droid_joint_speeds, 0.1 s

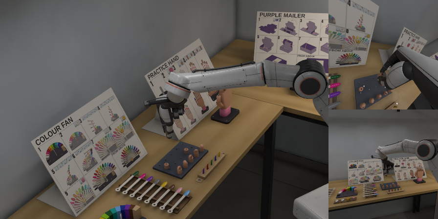R joints -51 28 72 -59 80 53, 580 463 135, -1 -1 -100, 97 -25 0, 4, tips 21 47 176, 23 81 178, 9 62 94, -14 58 83, -30 58 75. Torso joints 309. Base. Camera -857 1221 1200, 76 -40 -51, -49 -87 -6

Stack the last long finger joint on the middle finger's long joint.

[0.38, -0.44, 0.35, 0.38, -0.47, -0.65, 1.00, 0.000, 0.000, 0.000, 0.000, 0.000, 0.000, 0.000, 0.000, 0.000, 0.000, 0.000, 0.000, 0.000, 0.000, 0.000, 0.000, 0.000, 0.000, 0.00]
